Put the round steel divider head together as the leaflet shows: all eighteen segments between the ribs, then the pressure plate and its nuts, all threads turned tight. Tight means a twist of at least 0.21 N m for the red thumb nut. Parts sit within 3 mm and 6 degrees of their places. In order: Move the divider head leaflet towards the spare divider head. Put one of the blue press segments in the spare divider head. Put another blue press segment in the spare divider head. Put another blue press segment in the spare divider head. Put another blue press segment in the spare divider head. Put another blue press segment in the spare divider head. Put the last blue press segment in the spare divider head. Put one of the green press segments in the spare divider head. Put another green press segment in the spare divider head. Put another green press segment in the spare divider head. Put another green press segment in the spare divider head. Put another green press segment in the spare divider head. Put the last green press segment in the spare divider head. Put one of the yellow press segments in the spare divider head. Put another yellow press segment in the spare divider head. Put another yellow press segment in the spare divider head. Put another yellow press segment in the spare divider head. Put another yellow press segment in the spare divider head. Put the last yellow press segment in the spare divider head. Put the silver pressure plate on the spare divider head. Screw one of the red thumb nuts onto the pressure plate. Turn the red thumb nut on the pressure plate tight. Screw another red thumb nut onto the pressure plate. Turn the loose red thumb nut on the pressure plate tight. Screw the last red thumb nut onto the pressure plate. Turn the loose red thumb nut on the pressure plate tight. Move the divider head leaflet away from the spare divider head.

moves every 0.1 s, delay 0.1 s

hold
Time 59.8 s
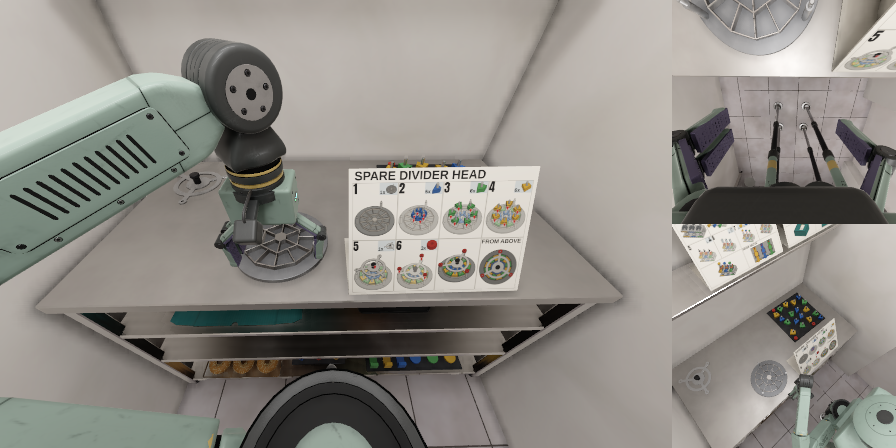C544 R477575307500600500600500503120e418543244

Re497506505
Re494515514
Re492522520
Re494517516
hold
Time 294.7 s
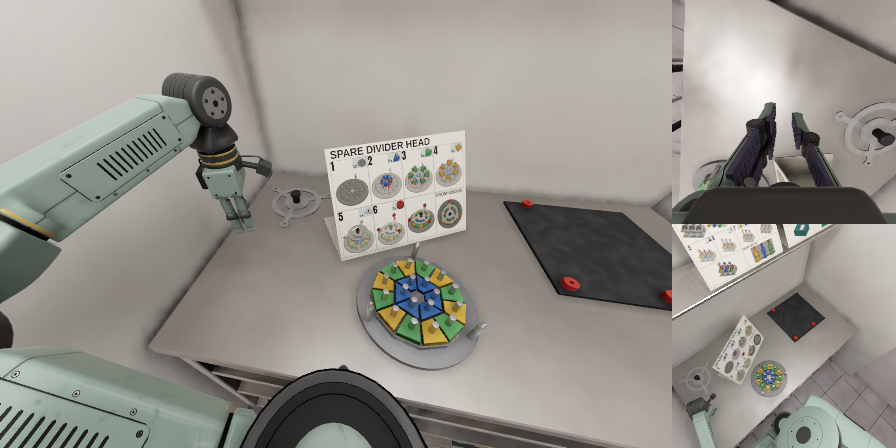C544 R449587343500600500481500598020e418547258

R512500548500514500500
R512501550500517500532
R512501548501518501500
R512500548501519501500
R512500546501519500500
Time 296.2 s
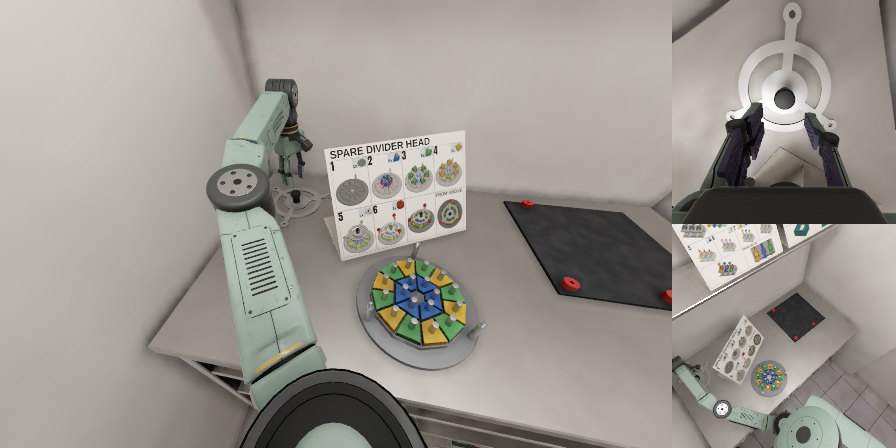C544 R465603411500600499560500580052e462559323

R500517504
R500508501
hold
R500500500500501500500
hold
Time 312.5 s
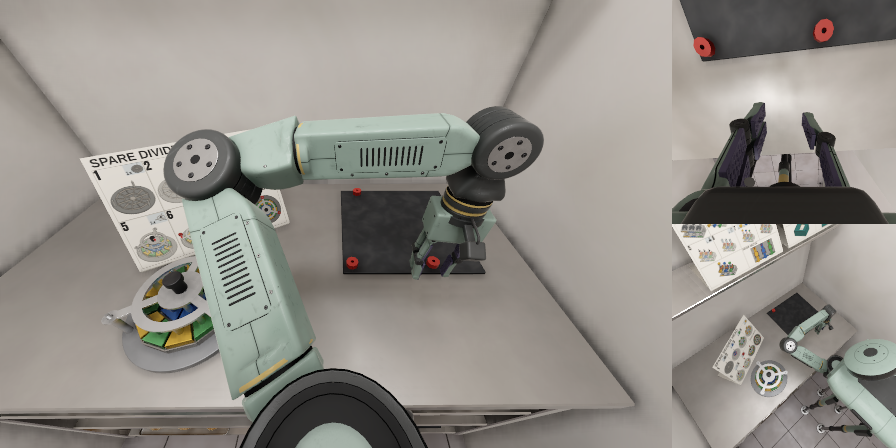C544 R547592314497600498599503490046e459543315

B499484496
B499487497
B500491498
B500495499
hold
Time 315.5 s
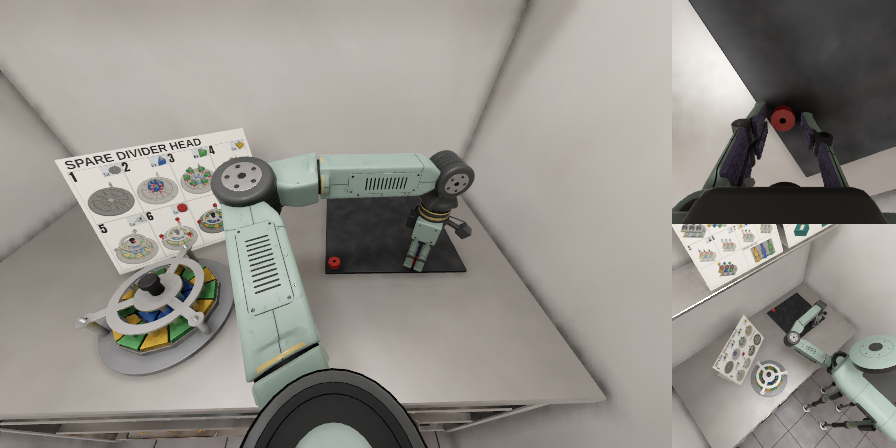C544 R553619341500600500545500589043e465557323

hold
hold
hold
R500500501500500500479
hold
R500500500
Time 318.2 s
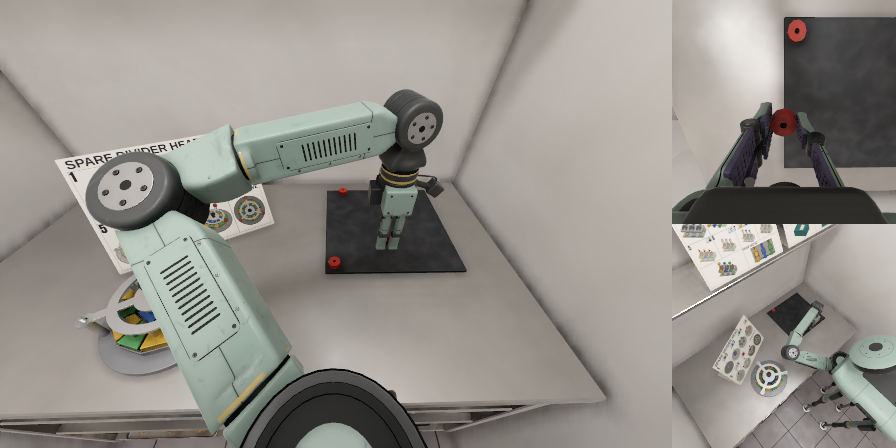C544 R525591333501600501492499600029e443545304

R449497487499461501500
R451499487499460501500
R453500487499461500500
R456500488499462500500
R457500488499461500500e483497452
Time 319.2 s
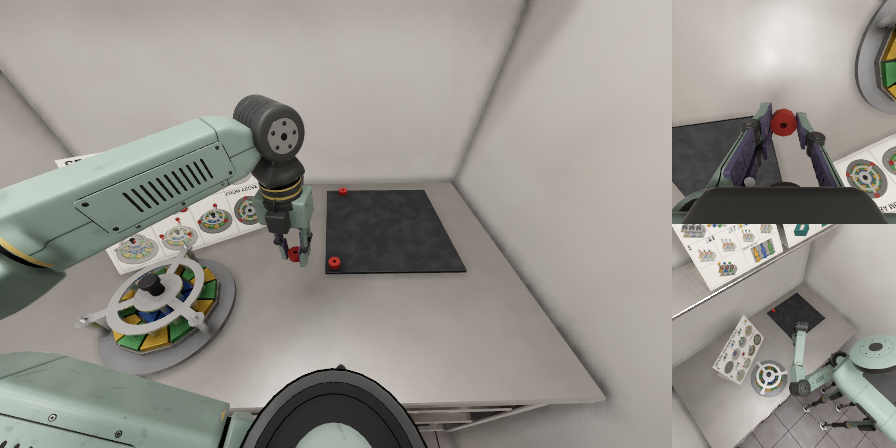C544 R475590319501600500400501499029e418544250

R460500490500462501500e495510469
R460500490500461501500e499504466
R461500489500462500500e504496464
R460500489500461500500
R460500489500462500500e504500471
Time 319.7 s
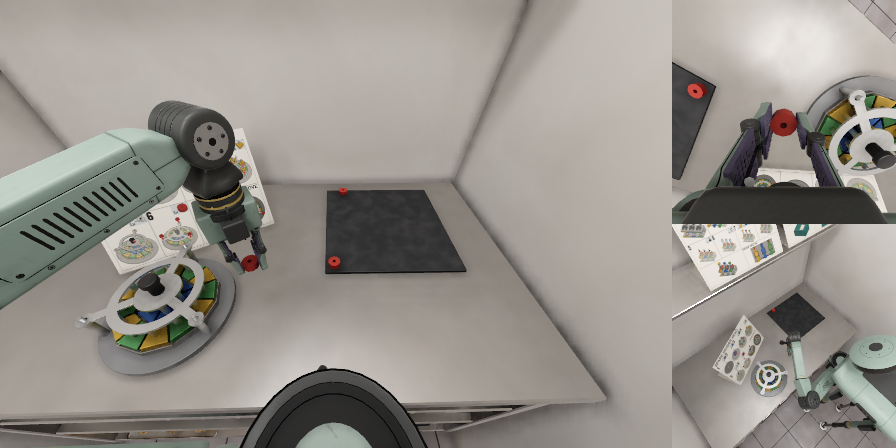C544 R456590314501600500421501439029e417546235

R459500489499462501500e501507477
R459500489499462501500e503504478
R457500489500461500500
R458499488500462500500e506499479
R457499488500462501500e505501483
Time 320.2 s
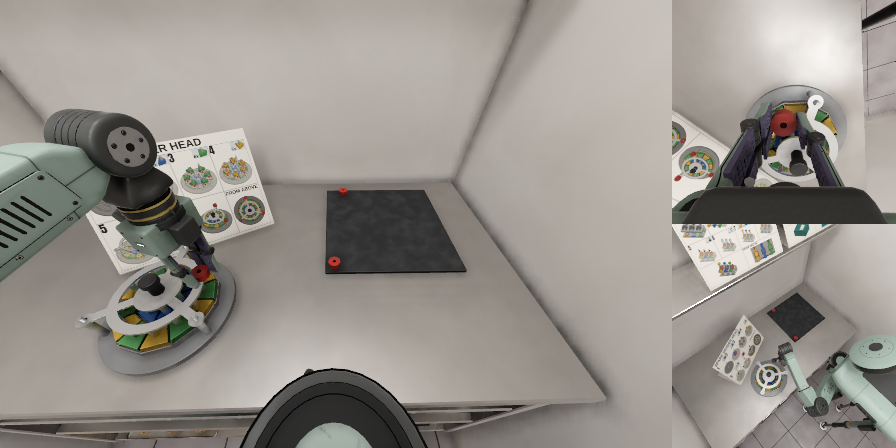C544 R434590308501600500480501402029e420546221

R455500488500462501500e503504486
R453501488500462501500e504501488
R451501487500462500500e504499490
R449501486500463500500e502502492
R447503486500464501500e500503496
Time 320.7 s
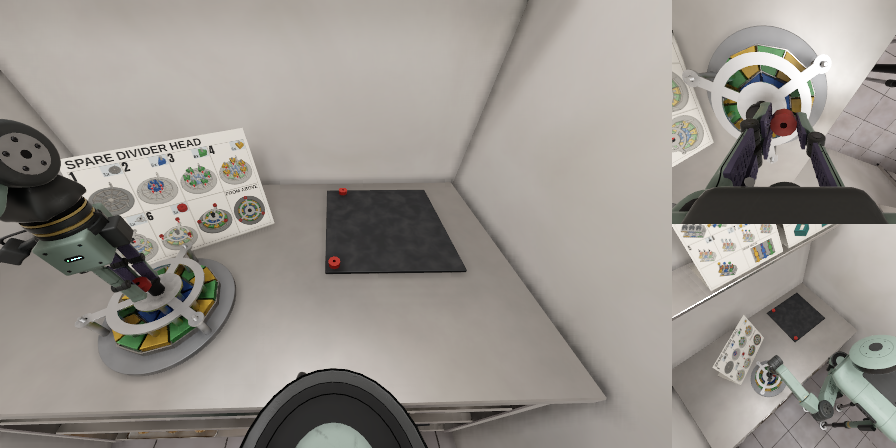C544 R409590301501600500548500413029e422547214

R446506486499466501500
R448507486499469501500
R454510488500476501500
R461513490500482501500
R476514495500489501500
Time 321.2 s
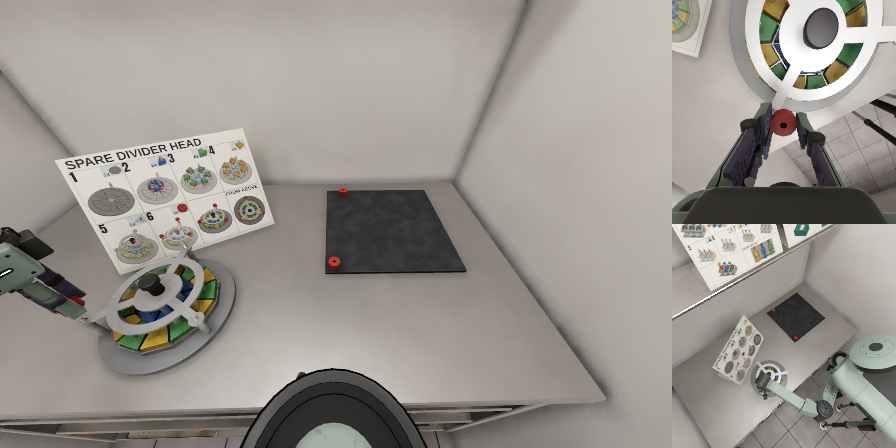C544 R382594293501600500587499451029e422549214

R488513498500495501500
R496508500
hold
hold
R501500500
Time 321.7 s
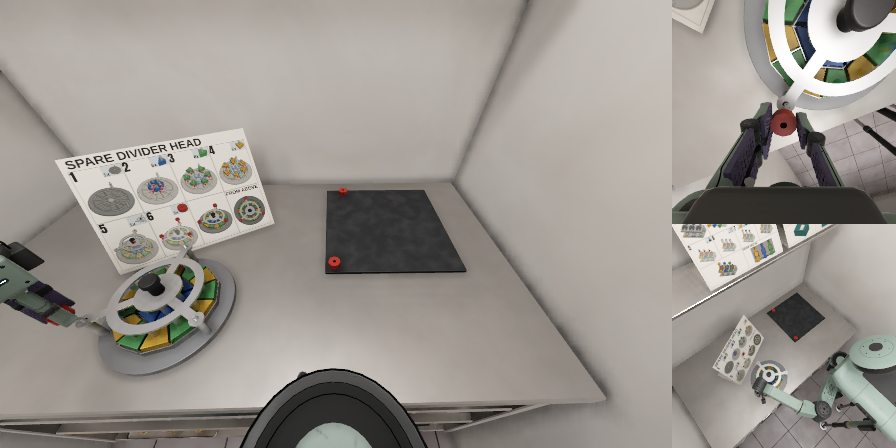C544 R377598292500600500591500458029e420551214

hold
R502501502
R503502503
R504502504
R503502503
R503503503
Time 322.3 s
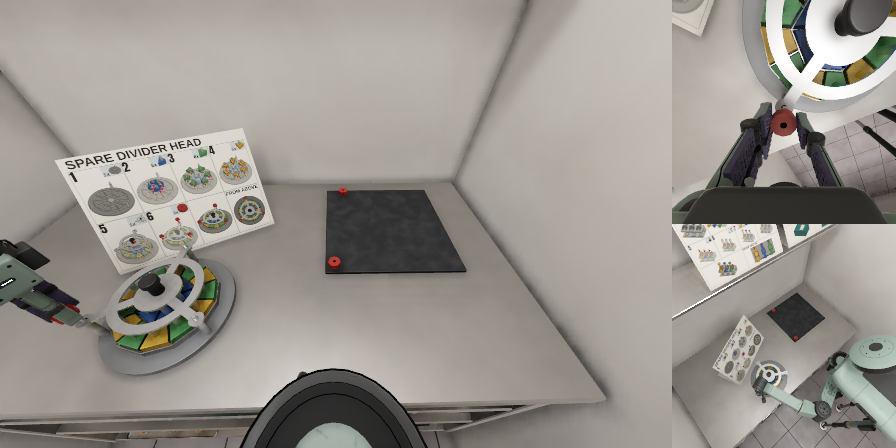C544 R378599293500600500591500457029e420551215

R502504502
R501504501
R500504500
R500504500
R500503500
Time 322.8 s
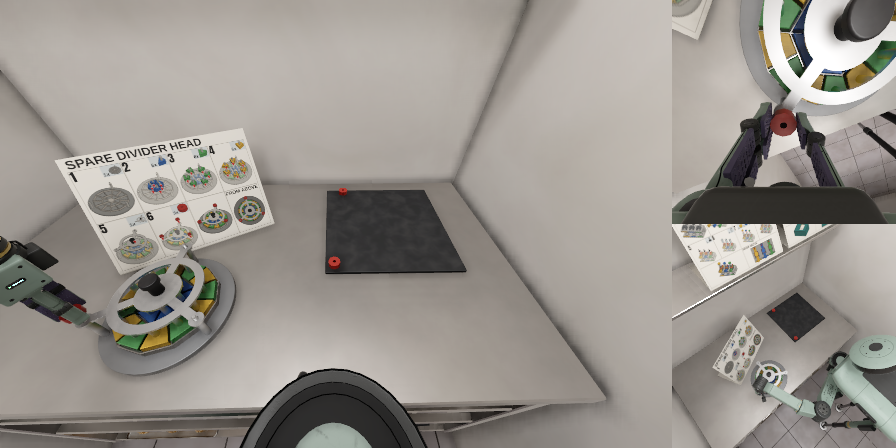C544 R379601294500600500590500457029e420552214

R500503500
R500504500
R500504500
R500506500
R500507500
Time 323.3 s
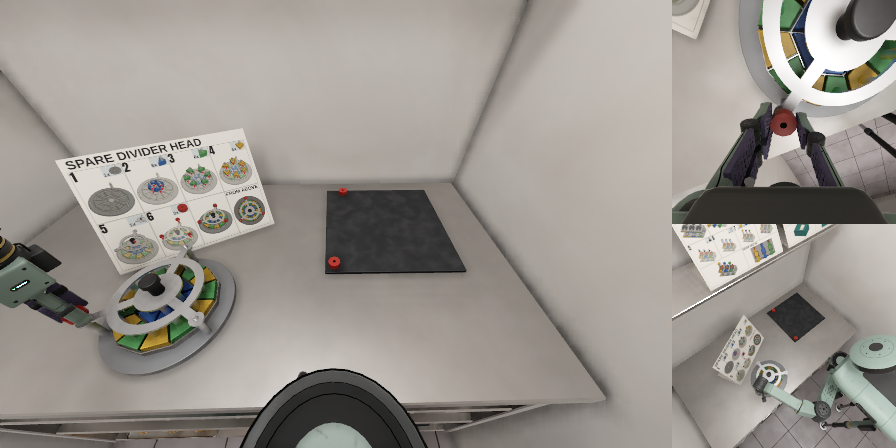C544 R379602294500600500591500457029e420552214

R500500500
hold
hold
hold
hold
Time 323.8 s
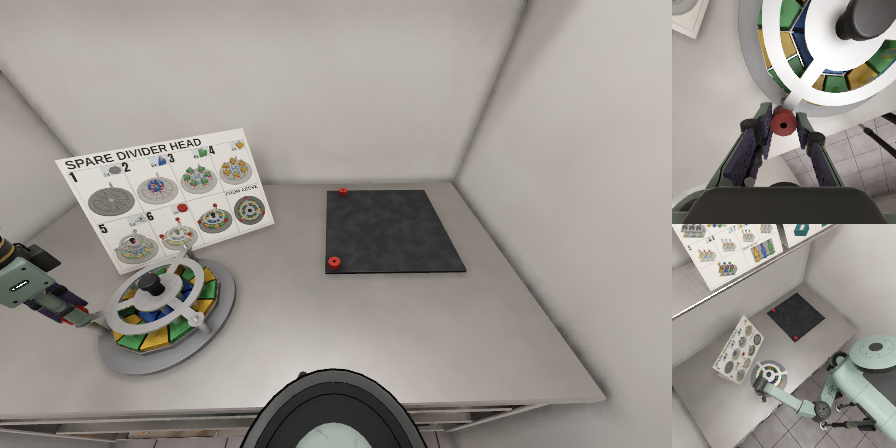C544 R379602294500600500591500457029e420552214

hold
hold
R500502500
R500503500
R500504500
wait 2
R500501500
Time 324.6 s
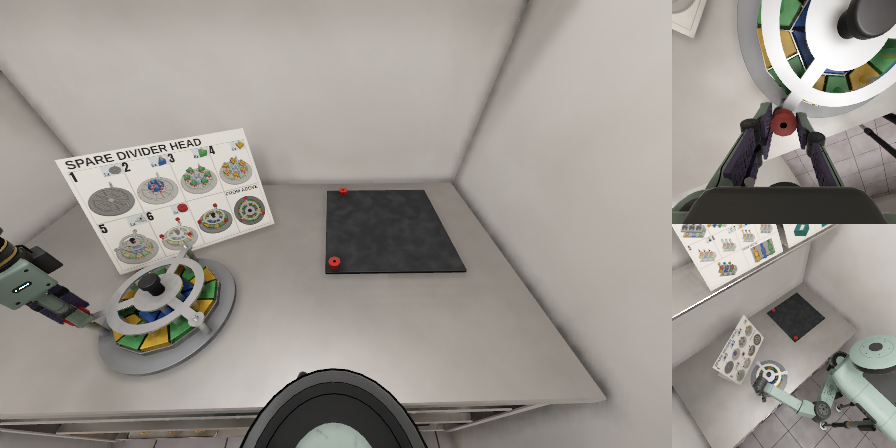C544 R379603294500600500591500457029e420552214

R500502500
R500503501
R500503501
R500503501
hold
hold
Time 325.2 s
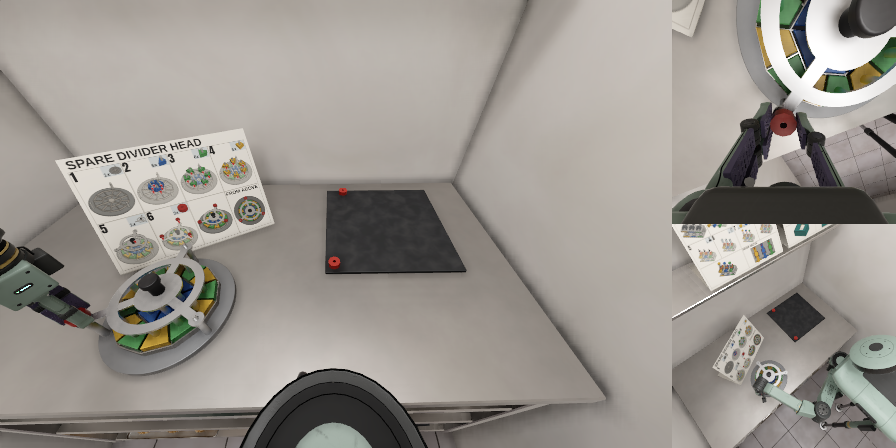C544 R379603294500600500591500458029e420553214

hold
hold
R500504501
R500504502
R500503502
R501503501
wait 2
R501503500
R500503499
R500504500
R499503500
hold
R498504501
hold
R498503502
R499503502
R499503503
hold
R499504504
R500504503
R501503503
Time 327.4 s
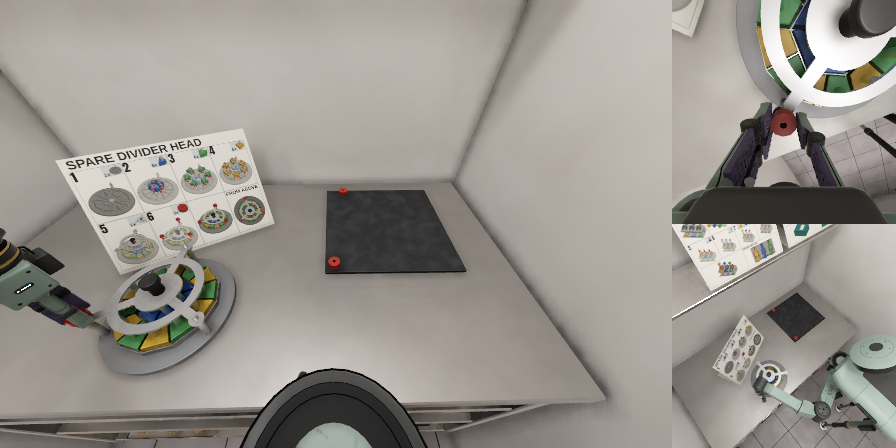C544 R379604294500600499591500458029e420553215

R502503502501500500500
R502503501
R502504500
R501503499
hold
R500503499
R501504499
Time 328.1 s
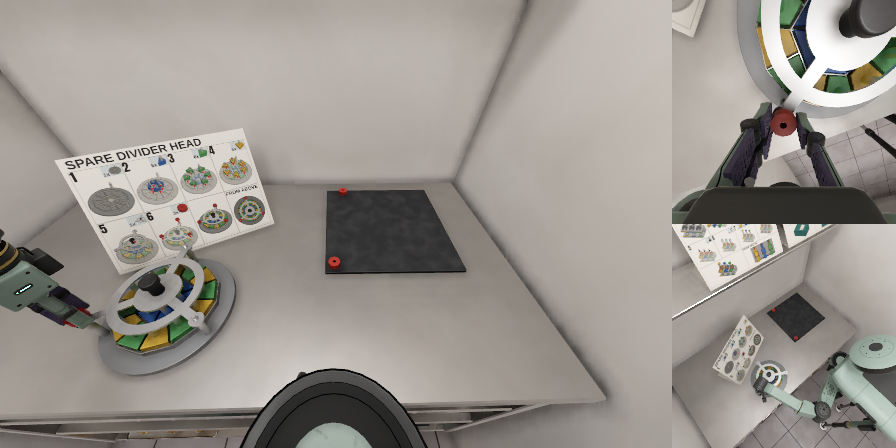C544 R379603294500600500591500458029e420553214

R502504498
R501503497
hold
R501504496
R500504494
hold
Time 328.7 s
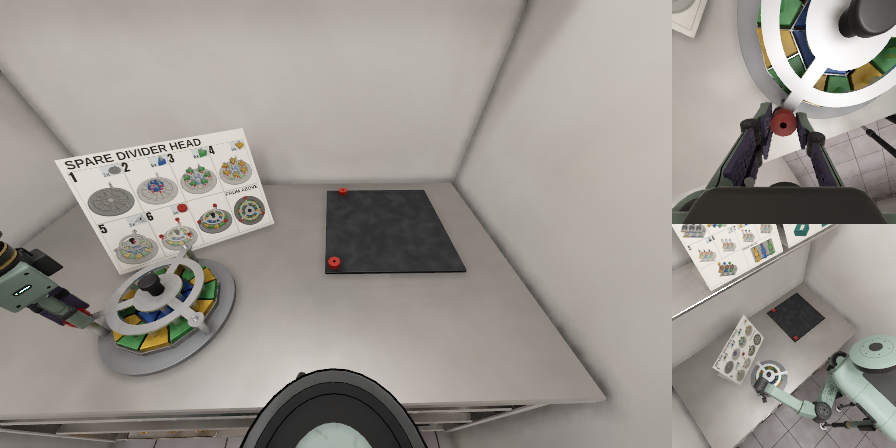C544 R379603293499600501590501457029e420553213

R500500500500500500500
hold
hold
hold
hold
R500500499500522500500
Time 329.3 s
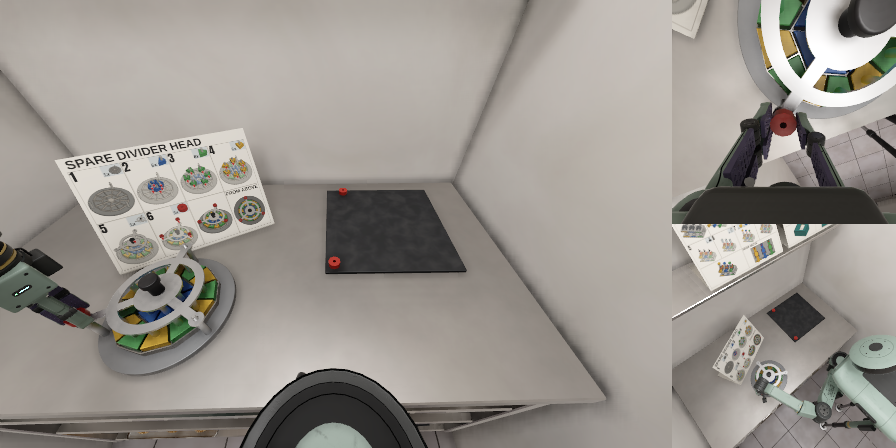C544 R379603294499600501590501457029e420553213

R500500499499545501500
R500500500499555501500
R500500500500554501500
R500500500500556501500
R500500500500556501500
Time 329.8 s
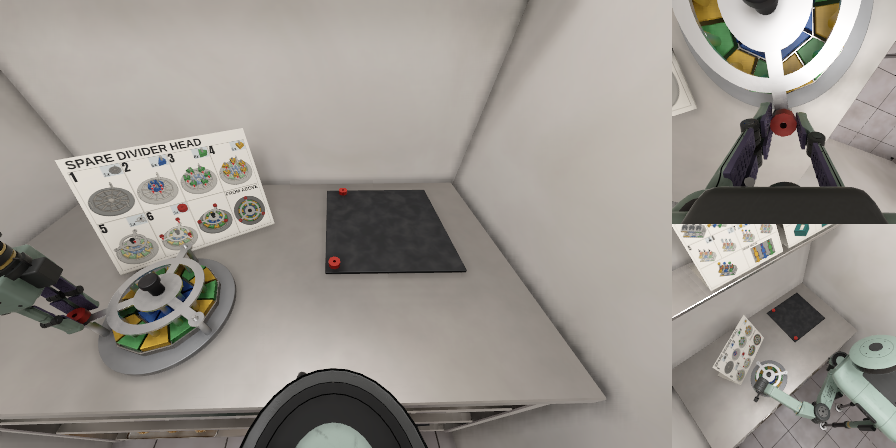C544 R379604293500600501531501405029e419557213

R500500500500556502500
R500500501500556502500e499502501
R500500501500555501500e501496500
R500499501500556501500
R500499501499555501500
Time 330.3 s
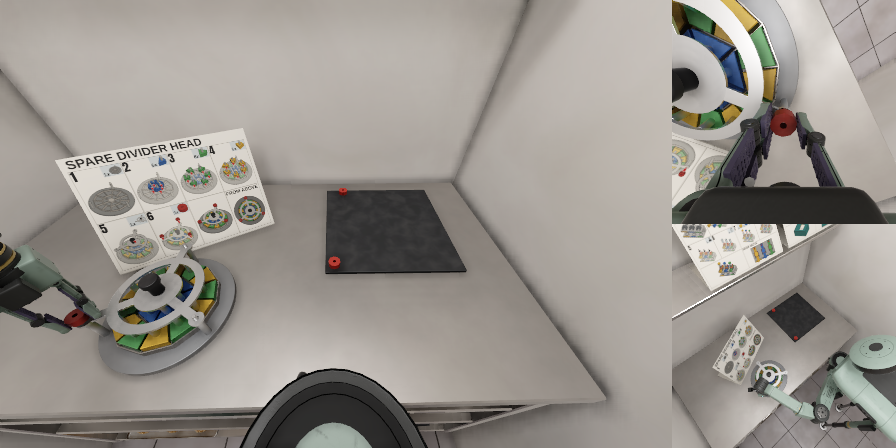C544 R379604293500600501435501424029e418559213

R501499501499555502500e500499501
R501499501500557502500e502493499
R501499501500555502500
R501499501500556502500
R501499501500555502500e500499500
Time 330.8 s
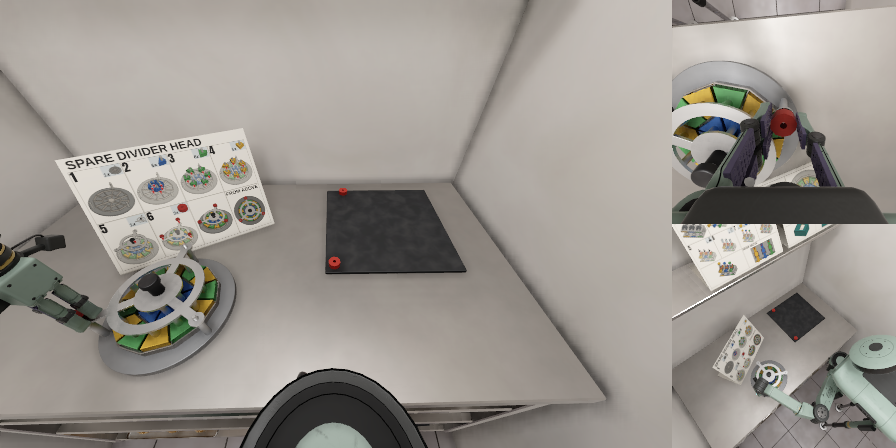C544 R379604293500600501403500525029e418561213

R501499501500556502500e502492500
R502499501500557502500
R502499500500556501500
R502499500500555501500e500500499
R502499500500556501500e502494499
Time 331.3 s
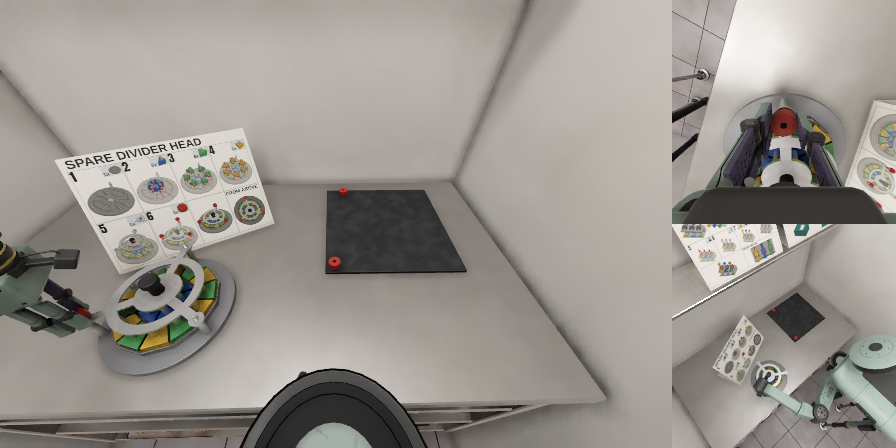C544 R379604293500600501461499592029e418560213

R502499500500555501500
R502499500500555501500
R502499500500553501500
R501499499499541500500
R501499499499528500510
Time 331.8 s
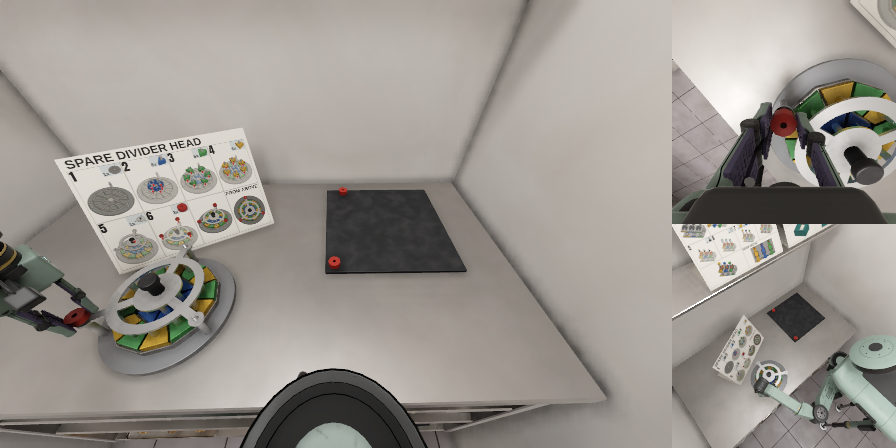C544 R379604294499600502558499581029e418562213

R501499499499514500509
hold
hold
R500500501500500500500
hold
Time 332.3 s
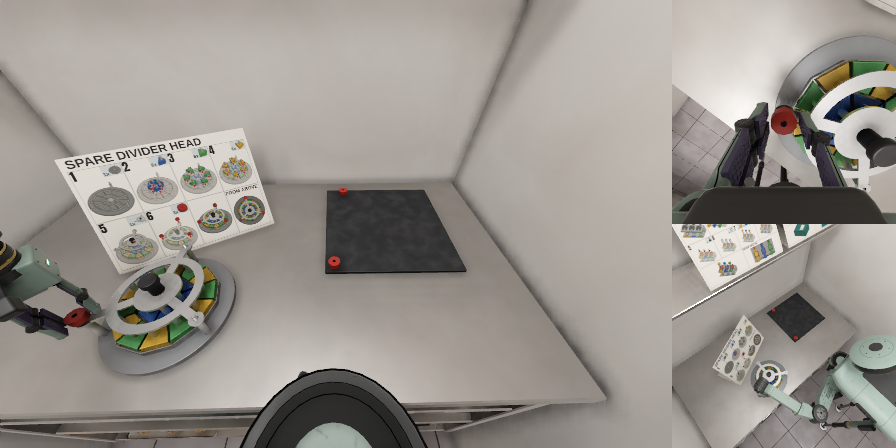C544 R379603293499600501568500573038e417563213

hold
hold
R500500500500478499500
R500500500500455499500
R500500500501446499500
R500500499501445500500
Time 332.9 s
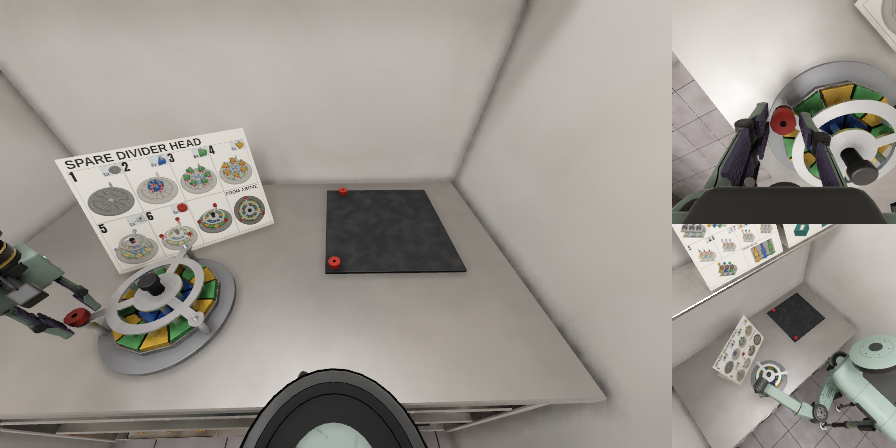C544 R379603294500600501533499594038e418561214

R500500499500445500500
R500500500500446499500
R500500500501445499500
R500500500501445499500e504487499
R500500500500446499500
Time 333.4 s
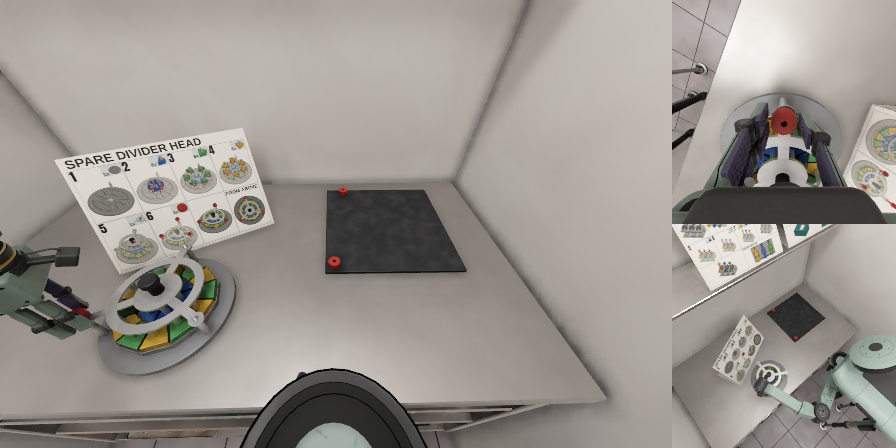C544 R379603293499600501438498579038e419556213

R500500500500444499500
R500500500500445500500
R500500500501445500500
R500499500501445499500e501498499
R500500500501444499500
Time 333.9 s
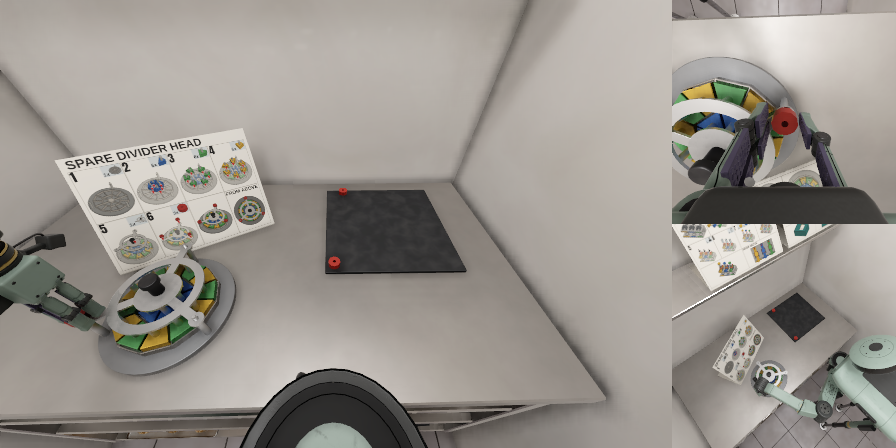C544 R379603293499600501402500480038e421550213

R500500500500445499500e502496500
R500500500500446500500e499503500
R500500500500445499500
R500500500500445499500e500499500
R500500500500445500500e499503500
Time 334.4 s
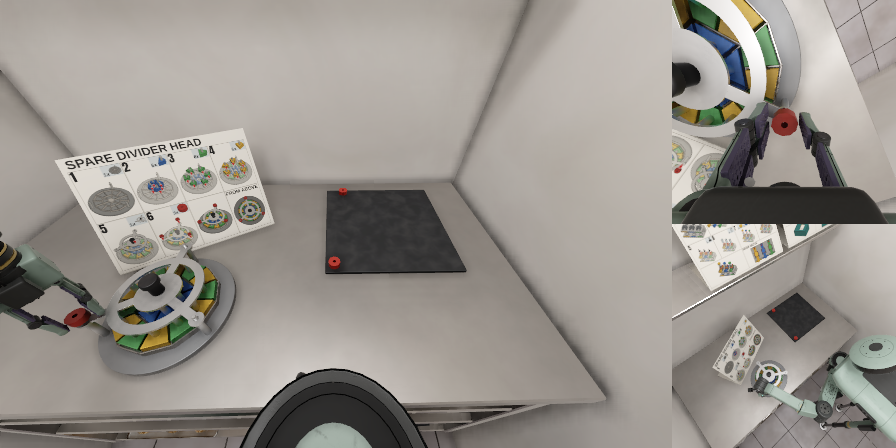C544 R379604293500600501455501411038e422550213

R500500500501444500500
R500500500501445499500e502497499
R500499500500445499500e499502500
R500500500500446499500
R500501500500445499500e499501501
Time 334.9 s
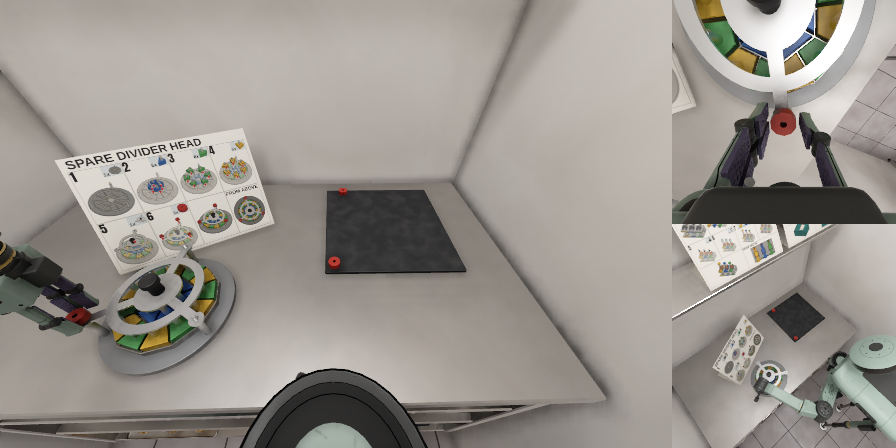C544 R379603294499600501552501414038e421550213

R500500500500445499500e499503500
R500500501501446499500
R500500500500459500500
R500500499500473500500
R500500500500487500500
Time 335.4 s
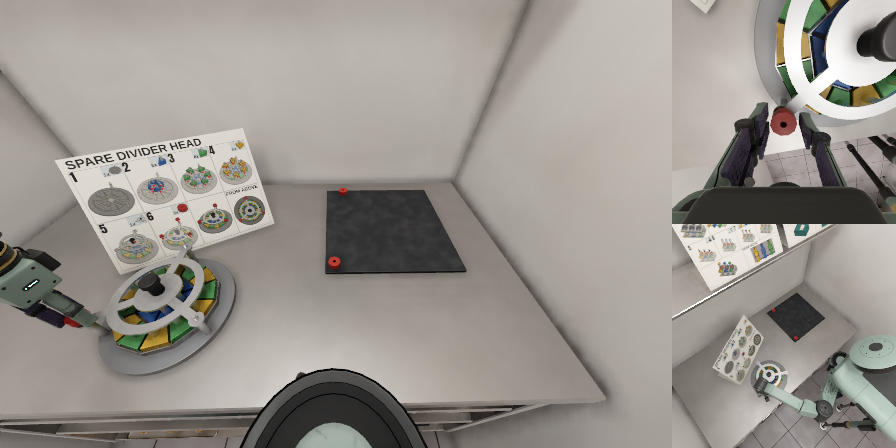C544 R379603293499600501599501487038e422547213

hold
hold
R500500500500501500486
hold
hold
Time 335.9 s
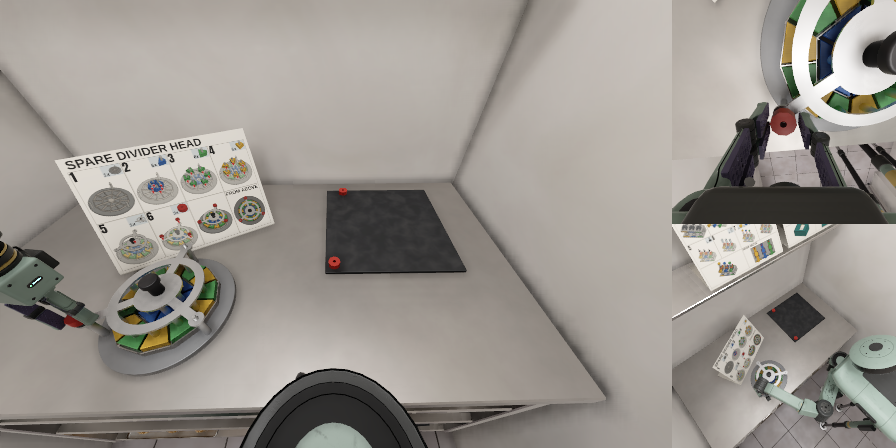C544 R379604293499600501600501491034e422547213

hold
hold
R501500500500500500491
hold
hold
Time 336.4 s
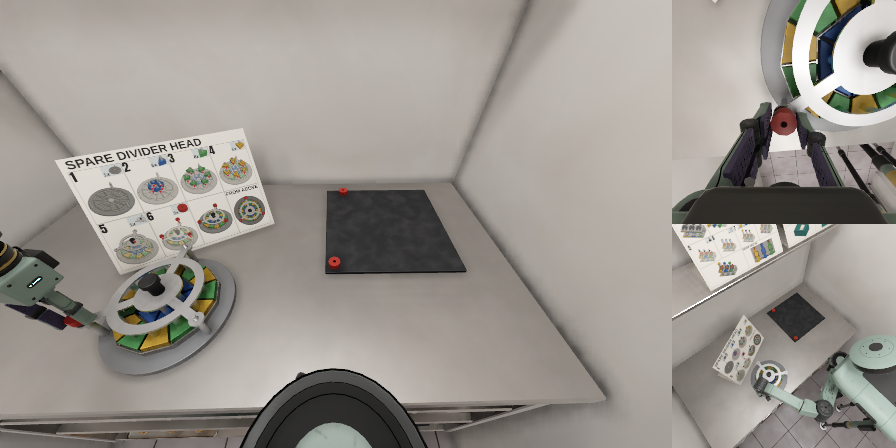C544 R379604293499600501600501491030e422547213

R501500500500522500500
R501500500500544500500
R501499500500555501500
R501499500500555501500e494517499
R501499500500556501500
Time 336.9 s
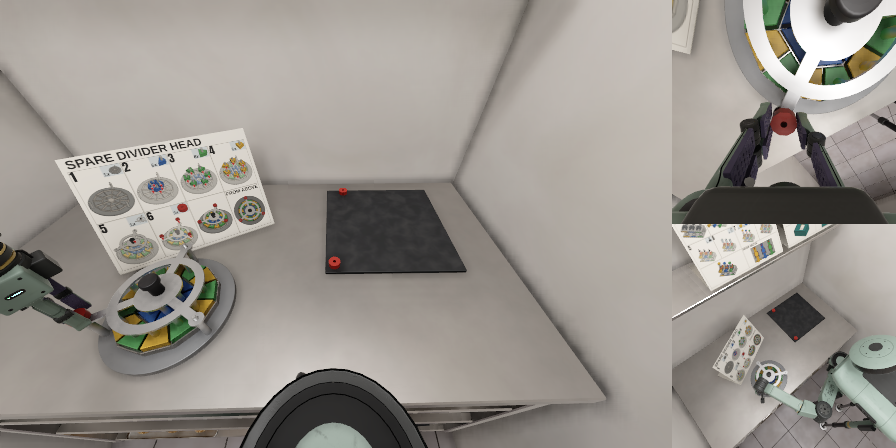C544 R379604293500600501577501436030e421551213

R501499500500556501500
R501499500500555501500
R501499500500556501500
R501499500500556501500
R501499500500556501500
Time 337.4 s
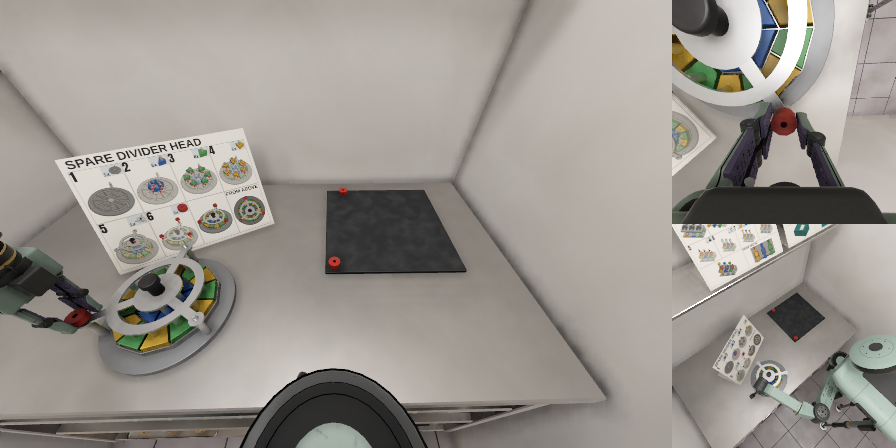C544 R379604293500600501477501403030e418559213

R501499500500555501500
R501499500500556501500e501498499
R501499500500555501500
R501499500500556501500
R501499500500556501500e499504500
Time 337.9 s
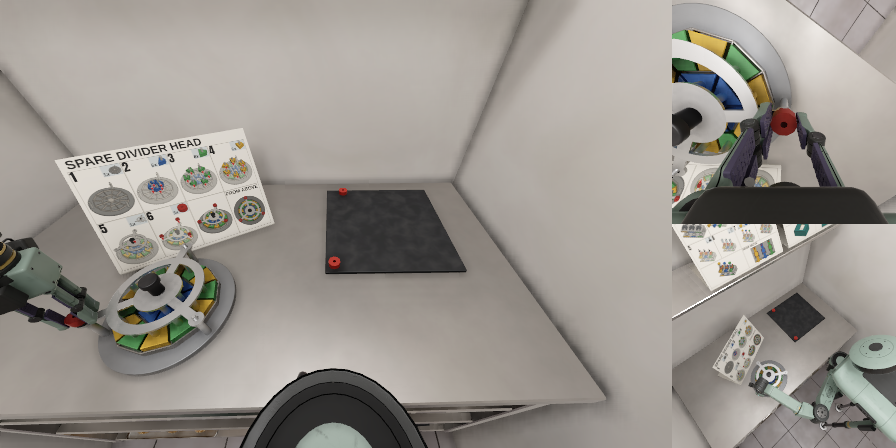C544 R379604293500600501410500456030e418560213

R501499500500556501500e502493499
R501499500500555502500
R501499500500555502500
R501499500500555502500
R501499500500556502500e501497499
